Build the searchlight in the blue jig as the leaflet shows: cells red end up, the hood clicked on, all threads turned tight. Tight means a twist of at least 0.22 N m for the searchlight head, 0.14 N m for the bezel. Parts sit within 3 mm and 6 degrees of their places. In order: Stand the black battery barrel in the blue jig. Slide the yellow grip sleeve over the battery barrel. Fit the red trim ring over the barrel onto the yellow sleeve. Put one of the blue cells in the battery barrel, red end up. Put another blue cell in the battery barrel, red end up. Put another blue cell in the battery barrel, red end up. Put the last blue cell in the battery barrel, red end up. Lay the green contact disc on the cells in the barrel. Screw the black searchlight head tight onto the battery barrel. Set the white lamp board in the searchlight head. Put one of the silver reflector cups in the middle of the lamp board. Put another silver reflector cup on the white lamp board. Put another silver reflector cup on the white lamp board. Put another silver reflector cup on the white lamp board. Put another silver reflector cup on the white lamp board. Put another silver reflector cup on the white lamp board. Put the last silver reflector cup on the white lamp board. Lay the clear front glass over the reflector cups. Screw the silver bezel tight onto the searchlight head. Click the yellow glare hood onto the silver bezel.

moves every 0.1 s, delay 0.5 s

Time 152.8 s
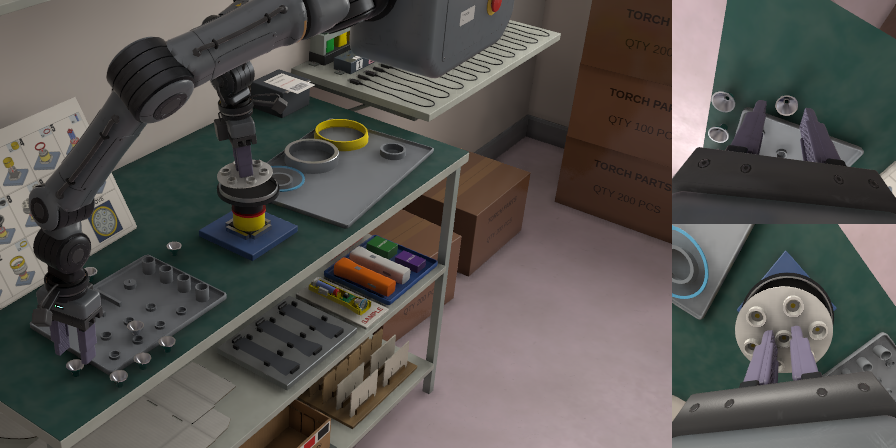C532 R463745692510599503531499405020e496644742 L401771575500600500409500541043e442639565

R510510504 L499517502
R503507502 L500514500499500500500
R499505499 L499507499
R499503499
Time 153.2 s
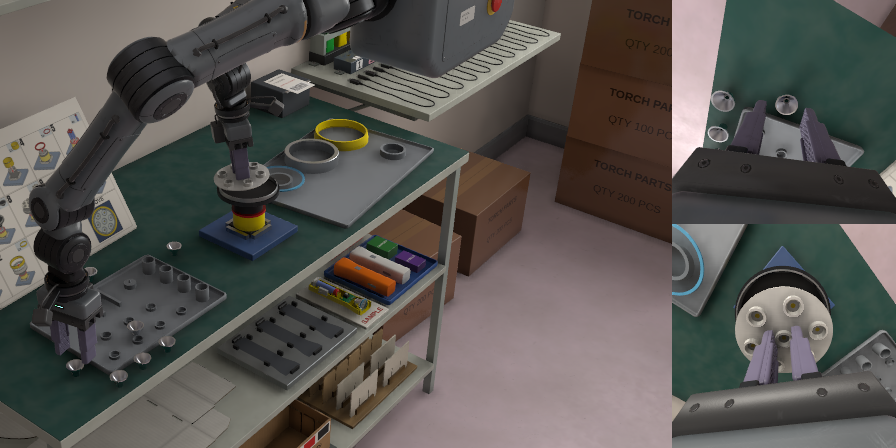C532 R462745691510599502531499405020e496644740 L401771575500600500409500541043e442639565

R498501499500501501500
R498501500500501502500
R499502500499500504500
R499503500498500506500 L499500500
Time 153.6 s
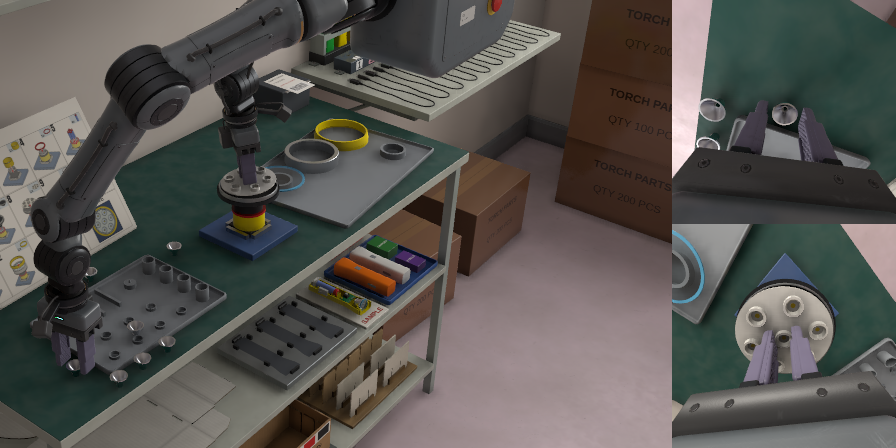C532 R466749692510599503531500405020e497647742 L400778575500600500409500541039e440643569

R500503501498500506500
R500503500498500505500
R500505500499500503500
R501507500
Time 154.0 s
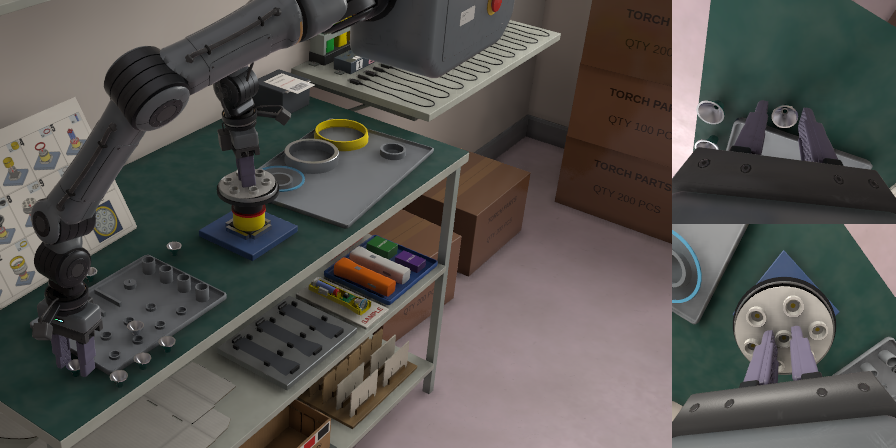C532 R465750692509600503530501405020e497647742 L400778575500600500409500541039e439644569

R501505500
hold
hold
L500500500500500500489
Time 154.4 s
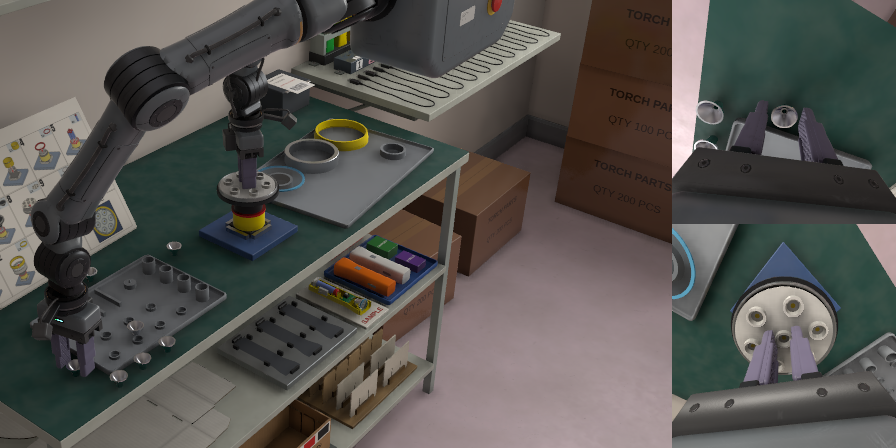C532 R465751692500600501530501405020e499648747 L400778575500600500409500541039e439644569

hold
hold
hold
hold
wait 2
